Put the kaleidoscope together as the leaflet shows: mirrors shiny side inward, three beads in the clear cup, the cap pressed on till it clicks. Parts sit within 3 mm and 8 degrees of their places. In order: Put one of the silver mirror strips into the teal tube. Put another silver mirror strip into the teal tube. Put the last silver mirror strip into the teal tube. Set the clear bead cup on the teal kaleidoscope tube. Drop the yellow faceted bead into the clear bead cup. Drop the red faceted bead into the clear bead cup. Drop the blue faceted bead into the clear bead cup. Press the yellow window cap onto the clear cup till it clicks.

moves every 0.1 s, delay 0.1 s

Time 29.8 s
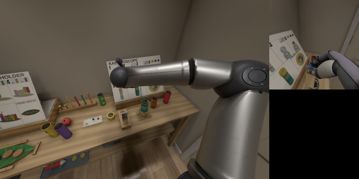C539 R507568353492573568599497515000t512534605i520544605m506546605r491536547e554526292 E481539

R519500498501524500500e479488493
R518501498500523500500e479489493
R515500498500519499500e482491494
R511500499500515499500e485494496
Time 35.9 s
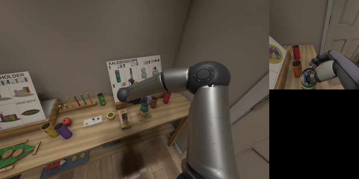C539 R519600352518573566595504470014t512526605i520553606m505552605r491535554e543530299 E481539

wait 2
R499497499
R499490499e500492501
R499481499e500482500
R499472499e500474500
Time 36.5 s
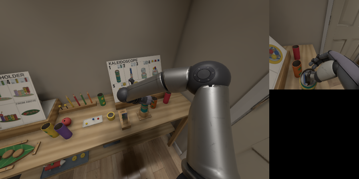C539 R519600352518573566595504470014t512526605i520553606m505553605r491534555e543530299 E481539

R499468499e500471499
R499468499e500471499
R500472499e500473500
R500481499e499478502
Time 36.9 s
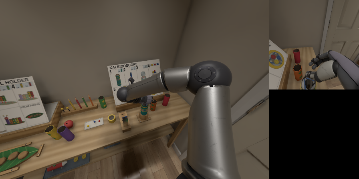C539 R519599352518573566595504470014t512526605i520553606m505553605r491534555e543530299 E481539

Re498488502
hold
hold
hold
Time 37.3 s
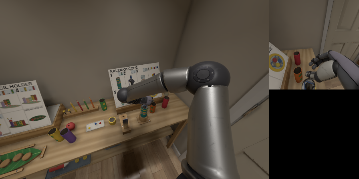C539 R519600352518573566595504470014t512526605i520553606m505553605r491534555e543530299 E481539

hold
R490501495500505500500t500498499i500502500m500502500
R481504490499511500500
R470508485498517500500
R464510482498521501500e456510509
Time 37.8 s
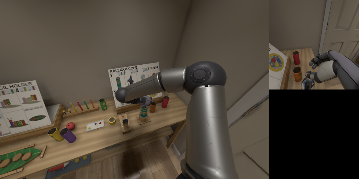C539 R517600351521573565594504466016t512525604i520554606m505554605r491534555e539531300 E481539

R461511480498522501500e448508503
R460511479498523501500e445508498
R460511479498523501500e449513498
R460511479498524502500
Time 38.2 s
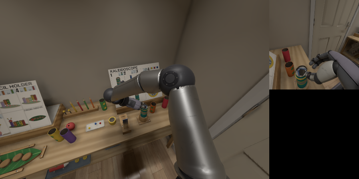C539 R505604344535575556583503444018t512524604i520554606m505555605r491534555e524534302 E481539

R461511480497524502500
R462511480497524502500
R462512480497523501500
R462512480498523501500
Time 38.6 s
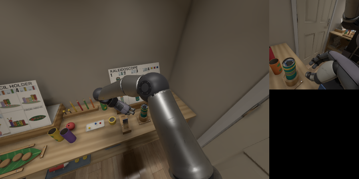C539 R493608338547577542564503423018t512524604i520554606m505555605r491534555e510541303 E481539

R463511480498522501500
R465510481498521502500
R471508484498518501500
R478507488499514501500e483517497
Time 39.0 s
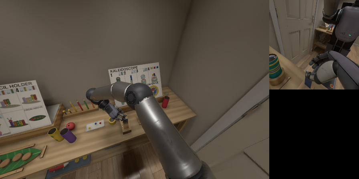C539 R481612331556579527542501409018t512524604i520554606m505555605r491534555e501551304 E481539

R487504493499509501500e488509496
Re493503497
hold
hold
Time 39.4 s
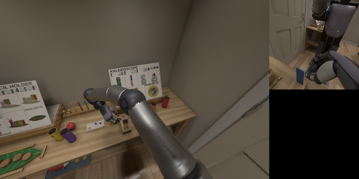C539 R475614328558580518530500405018t512524604i520554606m505555605r491534555e497555303 E481539

hold
hold
hold
R501499499
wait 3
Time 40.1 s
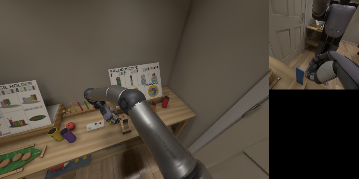C539 R475614328557580518530500404018t512524604i520554606m505555605r491534555e497555303 E481539

R506504500
R512510501
R517515502
R518517503
R516517503
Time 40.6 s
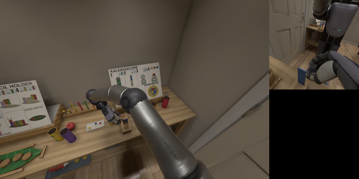C539 R478617328558580518530500405018t512524604i520554606m505555605r491534555e499554304 E481539

R513516502
R509514501
R506511501
R503507500
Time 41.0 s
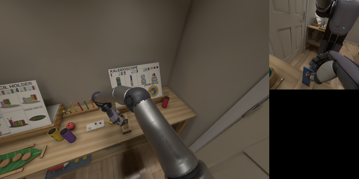C539 R483622329558580518530500404018t512524604i520554606m505555605r491534555e501555306 E481539

hold
R501501499
Rt501503500i500495500m500496500
Rt501504500i500494500
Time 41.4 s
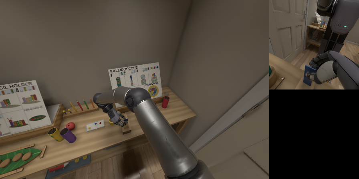C539 R484624329557580518530500404018t512524604i520554606m505555605r491534555e502556307 E481539

Ri500494499m500495500
Rt500503500i500494499m500495500
Rt500503500i500495500m500495500
Rt500503500m500495500
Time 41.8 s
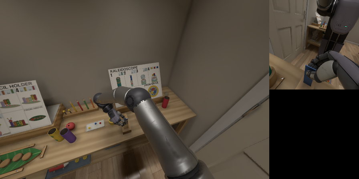C539 R484624329558580518530500404008t513528604i520548605m505549605r491534555e502556307 E481539

Rt500503500i500496500m500495500
Rt500503500m500496500
hold
Rt500503499i499498499m500499499
